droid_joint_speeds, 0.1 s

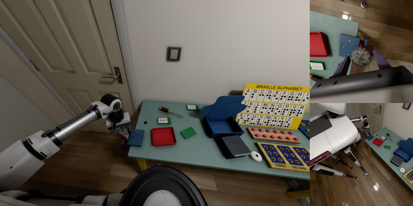R joints -105 98 92 128 -95 -83 -52, 526 247 126, 0 -1 -100, -48 87 -1, 69. Torso joints 640. Base. Camera 251 14 655, 70 12 -70, 17 -99 0

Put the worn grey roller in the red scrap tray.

[0.00, 0.00, 0.00, 0.00, 0.00, 0.00, 0.00, 0.56, 0.000, 0.000, 0.000, 0.00]
